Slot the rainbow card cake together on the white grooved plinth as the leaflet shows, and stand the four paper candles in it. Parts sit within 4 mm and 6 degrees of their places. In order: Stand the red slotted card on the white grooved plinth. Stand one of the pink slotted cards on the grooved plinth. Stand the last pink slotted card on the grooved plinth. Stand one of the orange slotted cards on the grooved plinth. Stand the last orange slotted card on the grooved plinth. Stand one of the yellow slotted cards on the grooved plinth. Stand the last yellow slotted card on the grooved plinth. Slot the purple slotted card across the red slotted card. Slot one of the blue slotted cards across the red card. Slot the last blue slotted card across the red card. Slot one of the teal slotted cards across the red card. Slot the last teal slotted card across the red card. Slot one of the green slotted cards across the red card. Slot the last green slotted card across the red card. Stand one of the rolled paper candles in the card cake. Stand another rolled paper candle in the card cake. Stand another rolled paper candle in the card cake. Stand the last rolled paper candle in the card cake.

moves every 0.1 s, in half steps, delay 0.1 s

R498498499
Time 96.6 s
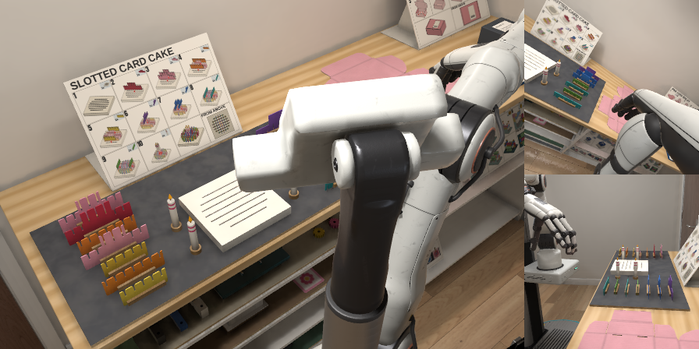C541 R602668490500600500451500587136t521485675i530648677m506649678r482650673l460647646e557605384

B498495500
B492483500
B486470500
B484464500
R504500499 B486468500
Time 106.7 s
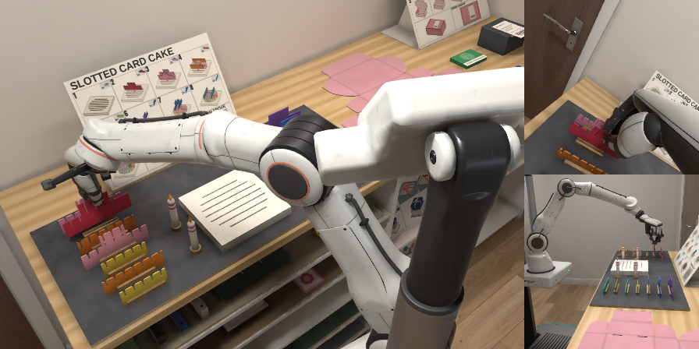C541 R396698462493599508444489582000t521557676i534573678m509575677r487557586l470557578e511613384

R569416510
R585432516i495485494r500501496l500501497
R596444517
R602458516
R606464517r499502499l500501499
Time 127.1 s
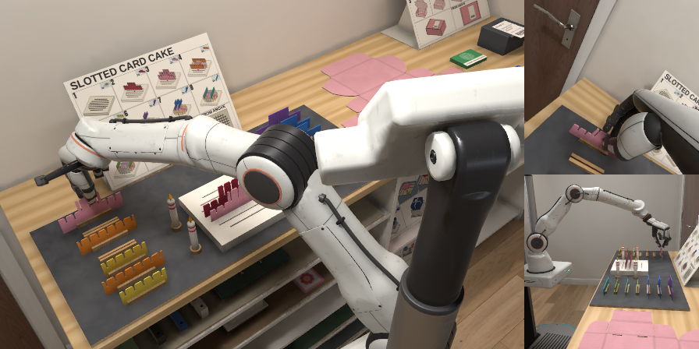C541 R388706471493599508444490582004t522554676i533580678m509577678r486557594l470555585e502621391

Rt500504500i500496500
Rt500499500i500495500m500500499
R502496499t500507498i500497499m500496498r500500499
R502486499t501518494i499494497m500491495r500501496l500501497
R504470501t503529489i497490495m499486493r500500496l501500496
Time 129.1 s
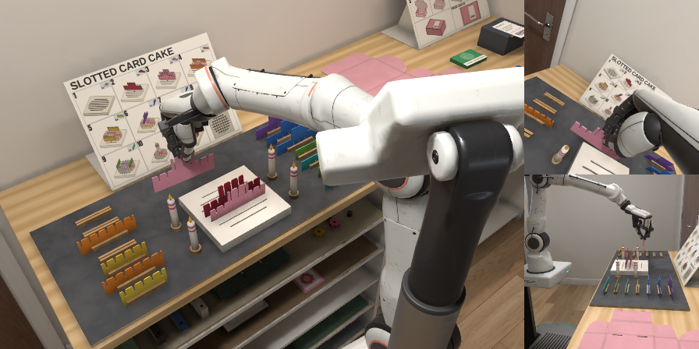C541 R451682478492599507443489581000t522558676i533575677m509574678r486560580l469559572e543600373

R598530509
R579550507
R557562505
R530554502
R510532499
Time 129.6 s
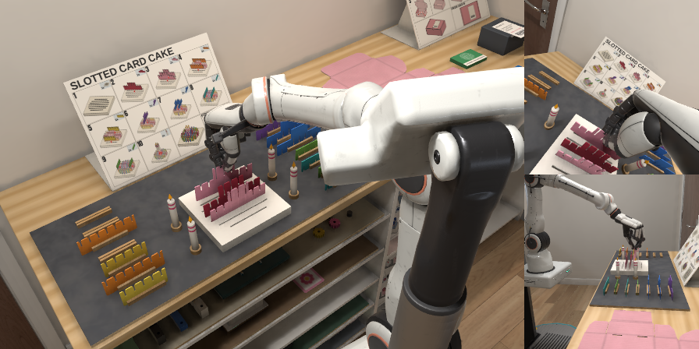C541 R471693480492599506443490581000t522558676i533575677m509574678r486560580l469559572e549599368

R502516499
R502506499500500500500
R502502499
hold
hold
hold
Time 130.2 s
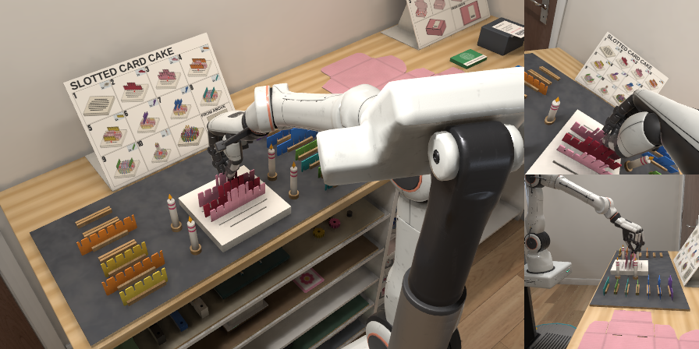C541 R472697480492600506443491581000t522558676i533575677m509574678r486560580l469559572e548599369

hold
hold
hold
R499498498
hold
hold
R502500499
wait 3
R500500500498498499500
R499500502497496497500
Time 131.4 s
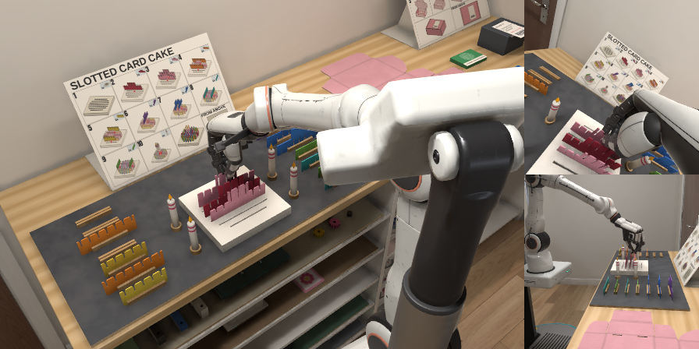C541 R472697480492600506443491581000t522558676i533575677m509574678r486560580l469559572e548599369

R499502504496496495500
R501502502495496495500
R501502502
R501500502498498499500
R500502500497496497500
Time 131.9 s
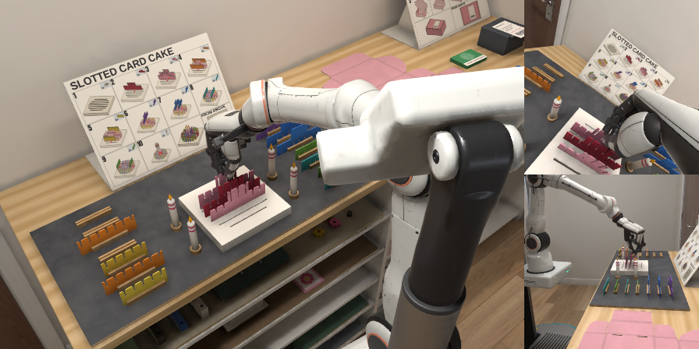C541 R471698481495600502440496580000t522558676i533575677m509574678r486560580l469559572e547599372

R500502500
R502502501
R504502501501500502500
R504502501
R504502501
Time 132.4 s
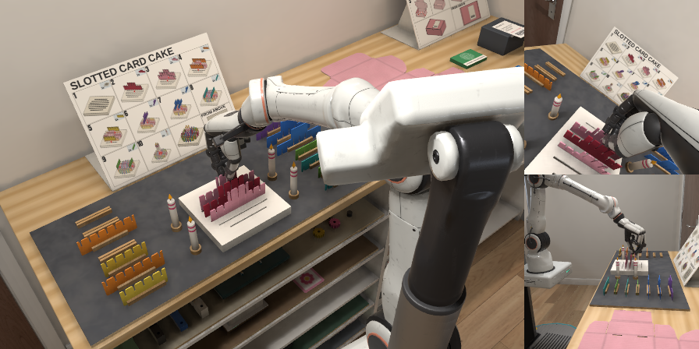C541 R471699481497600501438498579000t522558676i533575677m509574678r486560580l469559572e546600374

hold
R501502498
R499502498501500498500
R499502496503500497500
R499500496
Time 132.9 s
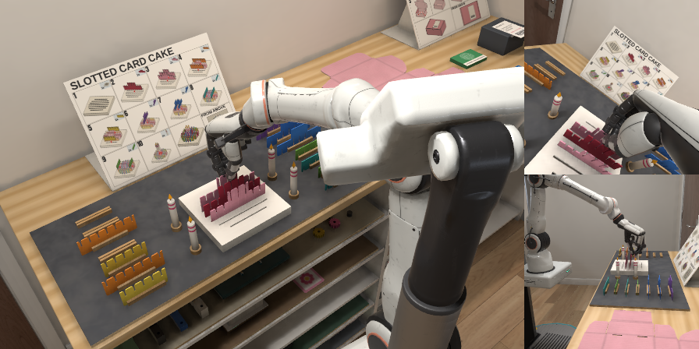C541 R472700481497600501438497579000t522558676i533575677m509574678r486560580l469559572e546600374

R503500495504500501500
R504500493507500502500
R504500493505500503500
hold
hold
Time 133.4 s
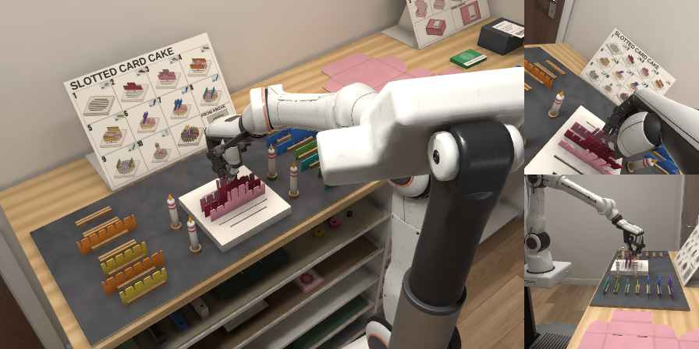C541 R472700480496600505439494579000t522558676i533575677m509574678r486560580l469559572e547599372

hold
Rt502515495i498494498m499492497
R502500499t500501500i500499500m500499500
Rt500499500i500501500m500501500
Rt500499500i500501500m500502500
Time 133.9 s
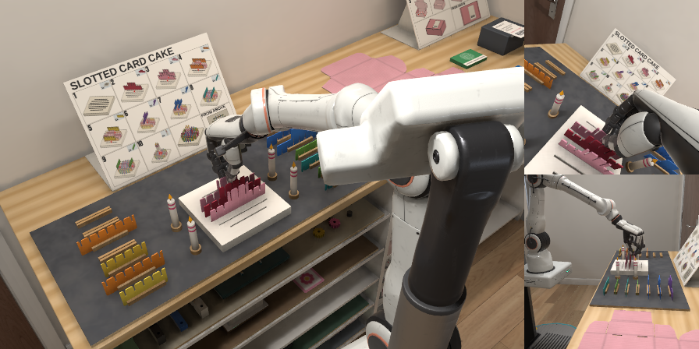C541 R472701481496600505438494579000t522556677i533576678m509575678r486560580l469559572e547599372

R500498500t500499499i500502499m500502499
R499494502t500498499i500503499m500503499
R499486502t500492500i500509500m500509500r500500504l500500503
R498476501i500508501m500508500r500498505l500499505
R496464495i500505501r500496507l501496506
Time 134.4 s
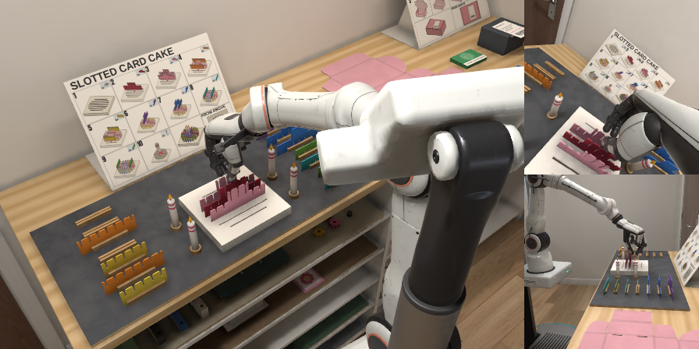C541 R471700481496600505439494579006t522553676i533580677m509580677r486560580l469559573e547599372

R490456486t500499500r500498508l501497507
R473458464500502500500l500500504
R456470439500502500500r500501505l500501504
R444484424502502501500r500500503l501500503
R440496419502502501500r500500503l501500502
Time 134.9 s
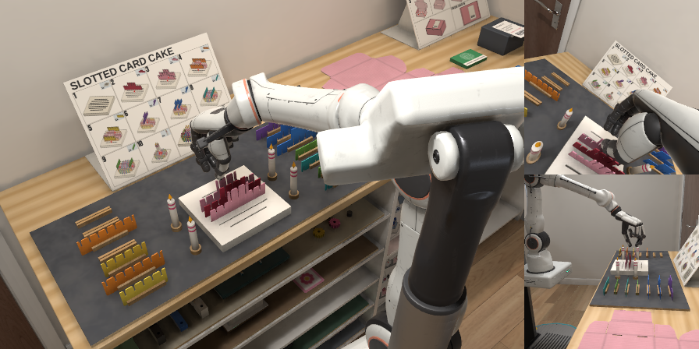C541 R464690472496600506440493579017t522548676i533585678m509585678r486557592l469557582e549599366

R436504416501502502500l501499501
R438508417499504502500l500499501
R438518417
R442522423501502502500
R442532423501502502500
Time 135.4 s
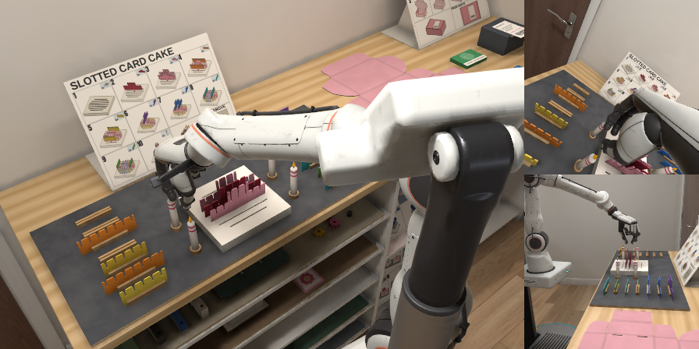C541 R447692449495600508442491581016t522548676i533585678m509585678r486557594l470555585e552598362

R444542424499502502500
R455552440499502502500
R466556453
R482546474
R495530489
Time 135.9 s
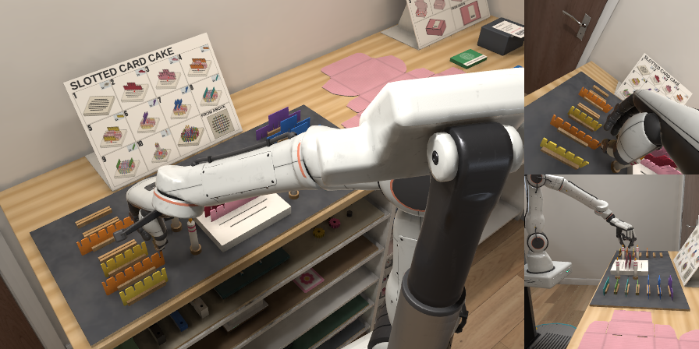C541 R434705433495600508444490582016t522548676i533585678m509585678r486557594l470555585e545599364

R501516498
hold
R502502501
hold
hold
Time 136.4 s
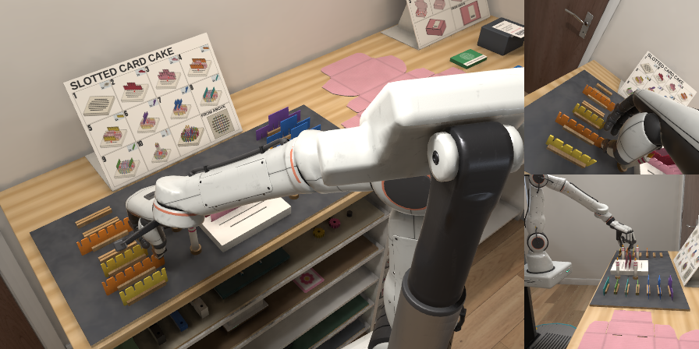C541 R433709432494600508444490582016t522548676i533585678m509585678r486557594l470555585e543599365

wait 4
R502498501
hold
hold
hold
R504508499500502500500t500505500i500496500m499496500
R504518499
R502522499502500501500i500496500m500496500
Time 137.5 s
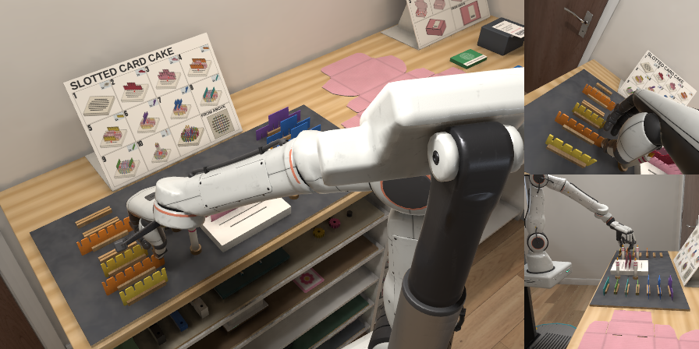C541 R433709432494600508444490582015t522549677i533585678m509585678r486557594l470555585e543599365

R502518499t499504500i500496500m500496500
R502510499t499504500i500496500m500496500
R502504499t500504500i500496500m500495500
Rt500502500i500496500m500495500
Rt500499500i500496500m500495500
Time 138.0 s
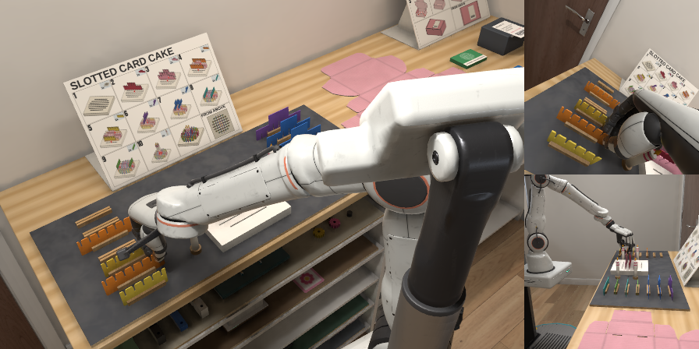C541 R433714432494599509444489582001t521555677i534577678m509577678r486557594l470555585e541599366

Rt501505498i500499499m500498499r500500499
R502496501t502518494i498494497m499494496r500500496l501501497
R502486501t503529489i497490496m499490494l501501496
R502468499t503530488i497488495m499487493r500500496
R502440501i497487495m499486493r500500496l501501496
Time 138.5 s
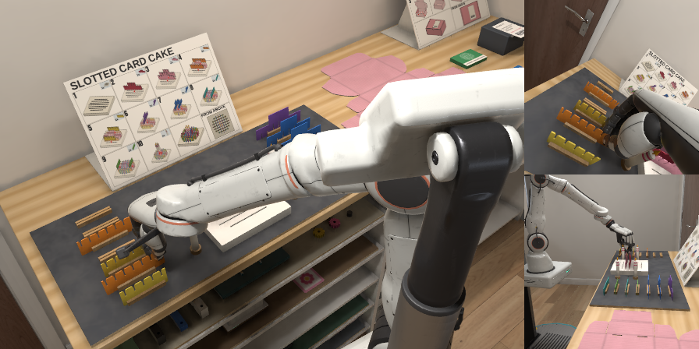C541 R433713432494599509444489582000t521557676i533575677m509576678r486557591l470556582e541599366

R505416505r500500496
R520406513r500501496l501501497
R540412524r500501496l500501497
R559424540501498502500
R571440549r499501496l500501497
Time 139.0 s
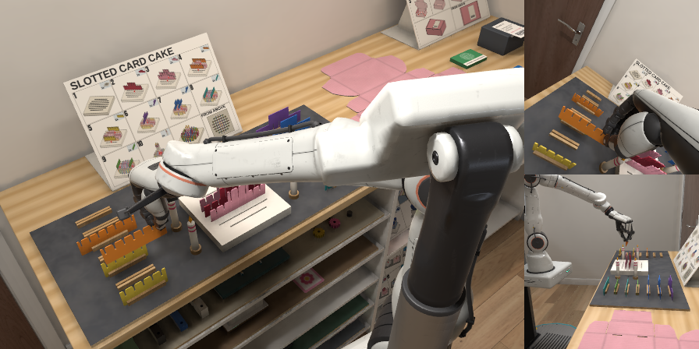C541 R439690436493599509444488582000t521558676i532575677m509575677r486558584l470558576e552598361

R581456554501498502500
R586466557r499501497l500501497
R589478561502500501500
R587486561502500501500r500502498l500501498
R587500561502498501500
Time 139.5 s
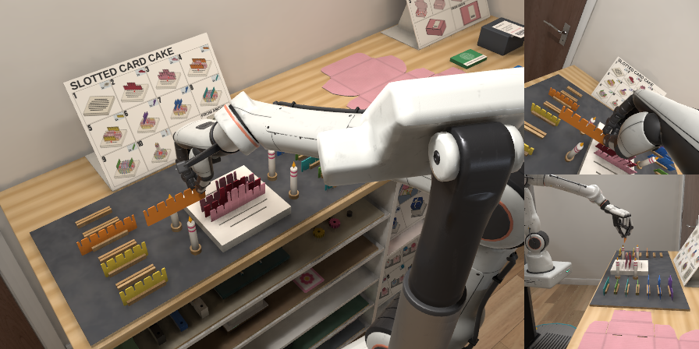C541 R461681452490599510443486581000t521558676i532575677m509575677r486559580l469559573e563599352

R587508561
R589518561
R584528556502500501500
R576548552
R567564546504500499500
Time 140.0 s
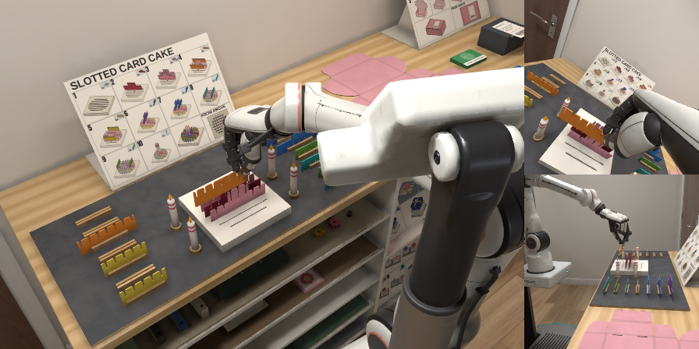C541 R484685468487599511442484580000t521558676i532575677m509575677r486560580l469560572e560599348

R546578531
R525582516502500499500
R509562504
R504536499502500499500
R501516498
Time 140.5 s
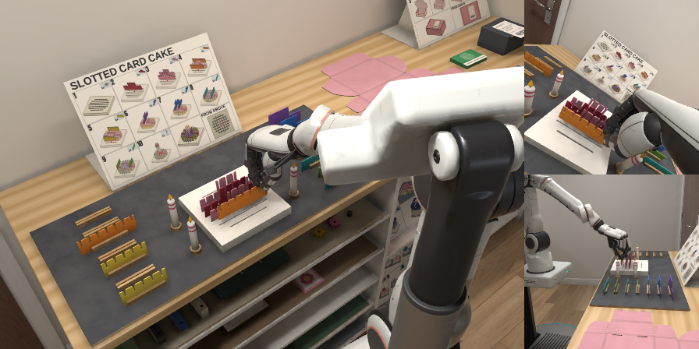C541 R492703475487599512442483580000t521558676i532575677m509575677r486560580l469560572e554598357

R499510498
hold
R499500498
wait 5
R499500498
hold
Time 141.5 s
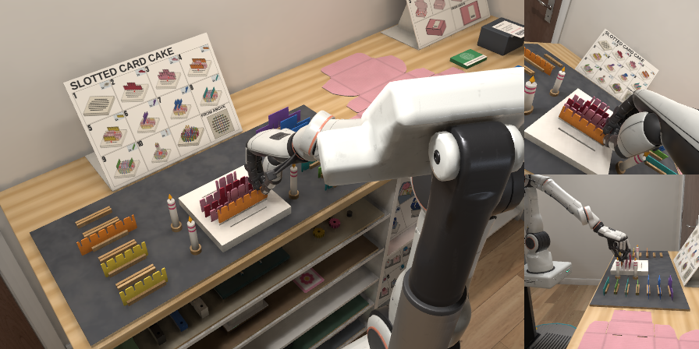C541 R492705474488598512442483580000t521558676i532575677m509575677r486560580l469560572e554598358

hold
hold
R502500499501500502500
R502502499501500504500
R502504499502498506500
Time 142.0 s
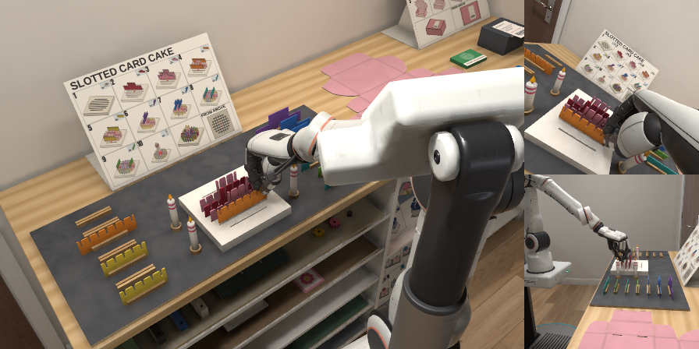C541 R492706474487598512442482580000t521558676i532575677m509575677r486560580l469560572e554598358

R502506499500498506500
R504506501500500506500
hold
R502504499501500504500
R502504499
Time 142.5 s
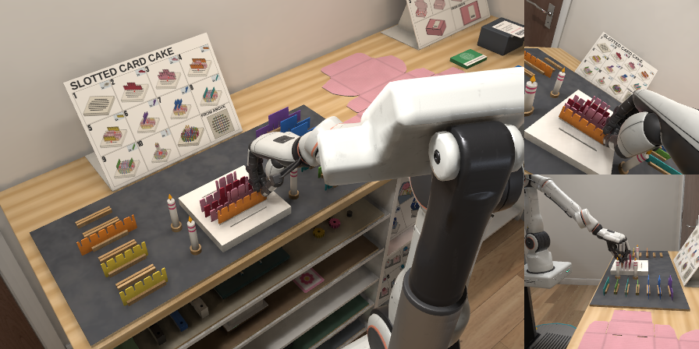C541 R492707474482598513442479579000t521558676i532575677m509575677r486560580l469560572e554598359

R502504501t502528489r499501499
R503502503498500501500
R504502501
R504502501500500500500
R502500499503500497500
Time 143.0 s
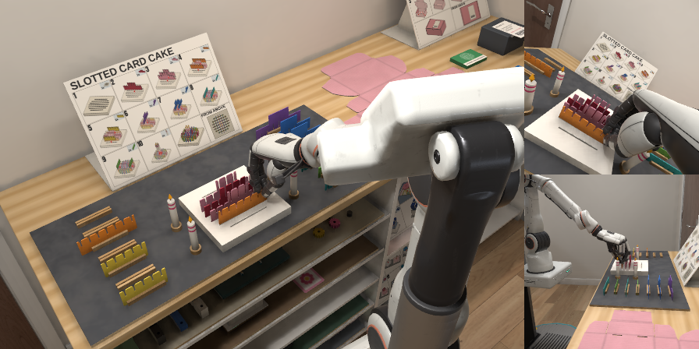C541 R493708475481597512442479579000t521558676i532575678m509576677r485561579l469560572e553598360

R499500498
R497500497503500497500
R497500497503502495500
R497500497503502495500
R497500497503500497500
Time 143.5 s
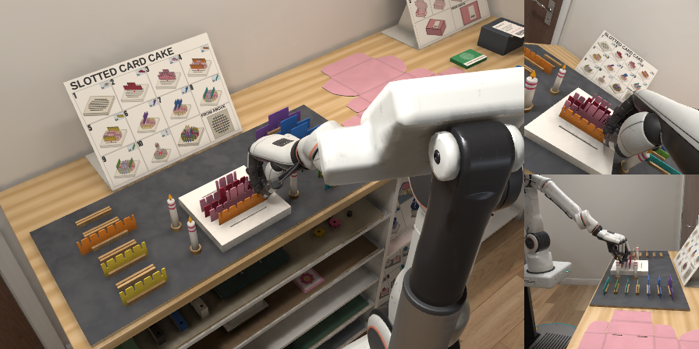C541 R492709474485598515442479579000t521558676i532575678m509576677r485561579l469560572e554598359

hold
hold
Rt502521492i499490496m499489494
R501502498t500507498i500497499m500496498
Rt500499500i500501500m500501500
Rt500499500i499502500
